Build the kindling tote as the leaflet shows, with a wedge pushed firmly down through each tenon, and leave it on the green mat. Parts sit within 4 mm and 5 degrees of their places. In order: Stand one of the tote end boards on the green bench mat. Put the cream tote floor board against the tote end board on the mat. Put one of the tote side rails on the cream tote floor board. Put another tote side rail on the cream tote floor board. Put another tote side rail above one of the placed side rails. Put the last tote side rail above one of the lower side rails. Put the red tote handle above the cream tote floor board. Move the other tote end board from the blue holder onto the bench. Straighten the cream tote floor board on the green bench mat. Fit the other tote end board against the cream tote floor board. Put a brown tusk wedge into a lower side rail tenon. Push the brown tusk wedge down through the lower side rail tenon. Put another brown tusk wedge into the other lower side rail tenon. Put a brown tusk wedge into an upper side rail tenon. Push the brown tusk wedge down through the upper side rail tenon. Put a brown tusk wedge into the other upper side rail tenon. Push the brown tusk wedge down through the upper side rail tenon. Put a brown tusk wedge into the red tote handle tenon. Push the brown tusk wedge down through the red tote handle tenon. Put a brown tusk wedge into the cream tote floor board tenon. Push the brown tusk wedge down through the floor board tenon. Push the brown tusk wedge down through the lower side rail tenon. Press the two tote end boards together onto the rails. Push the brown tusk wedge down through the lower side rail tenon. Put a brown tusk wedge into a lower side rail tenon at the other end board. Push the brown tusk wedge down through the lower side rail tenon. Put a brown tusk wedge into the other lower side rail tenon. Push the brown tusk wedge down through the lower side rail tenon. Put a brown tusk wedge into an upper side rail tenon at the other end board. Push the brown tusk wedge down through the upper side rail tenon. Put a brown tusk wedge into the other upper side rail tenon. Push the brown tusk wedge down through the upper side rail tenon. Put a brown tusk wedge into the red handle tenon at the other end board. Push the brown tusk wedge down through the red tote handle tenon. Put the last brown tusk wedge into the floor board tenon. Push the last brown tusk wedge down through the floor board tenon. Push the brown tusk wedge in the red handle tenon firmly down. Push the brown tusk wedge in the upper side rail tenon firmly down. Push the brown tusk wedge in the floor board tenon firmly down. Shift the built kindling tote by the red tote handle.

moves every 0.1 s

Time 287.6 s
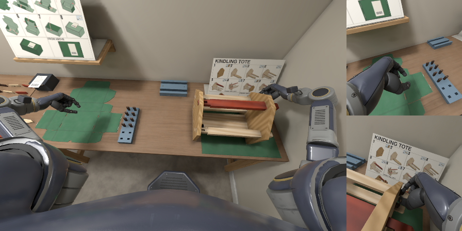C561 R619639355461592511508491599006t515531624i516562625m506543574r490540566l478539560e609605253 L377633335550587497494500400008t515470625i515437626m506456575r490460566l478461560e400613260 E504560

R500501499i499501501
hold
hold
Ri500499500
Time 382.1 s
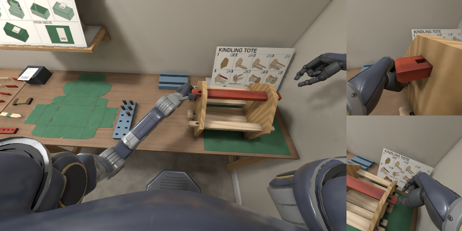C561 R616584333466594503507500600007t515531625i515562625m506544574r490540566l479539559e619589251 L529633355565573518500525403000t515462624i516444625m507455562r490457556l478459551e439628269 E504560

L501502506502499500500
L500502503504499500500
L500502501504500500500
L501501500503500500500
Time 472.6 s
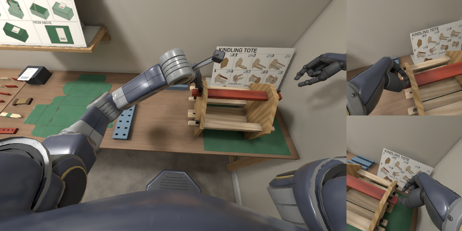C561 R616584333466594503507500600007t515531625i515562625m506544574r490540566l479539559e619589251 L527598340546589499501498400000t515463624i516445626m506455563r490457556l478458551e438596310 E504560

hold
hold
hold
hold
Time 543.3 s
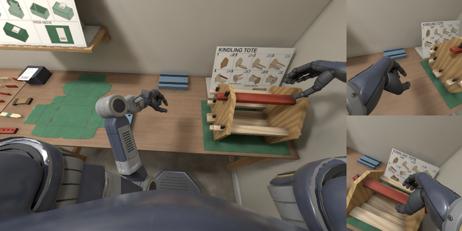C561 R604584325466594501504500600058t515510624i521583625m504583625r488584622l473586610e616595247 L490616325560580496494500400008t515470624i515437625m506456574r490460566l479461559e471628246 E504560

hold
hold
hold
hold
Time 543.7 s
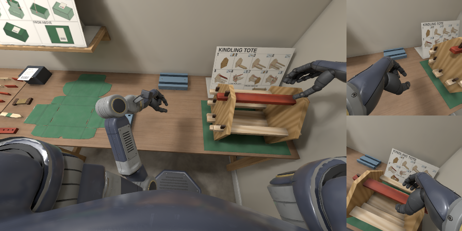C561 R604584325466594501504500600058t515510624i521583625m504583625r488584622l473586610e616595247 L490616325560580496494500400008t515470624i515437625m506456574r490460566l479461559e471628246 E504560

hold
hold
hold
hold
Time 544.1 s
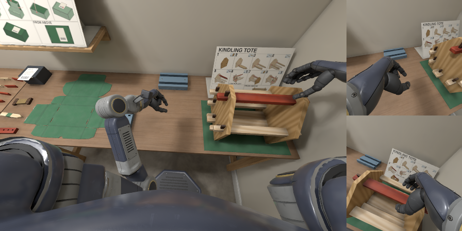C561 R604584325466594501504500600058t515510624i521583625m504583625r488584622l473586610e616595247 L490616325560580496494500400008t515470624i515437625m506456574r490460566l479461559e471628246 E504560

done
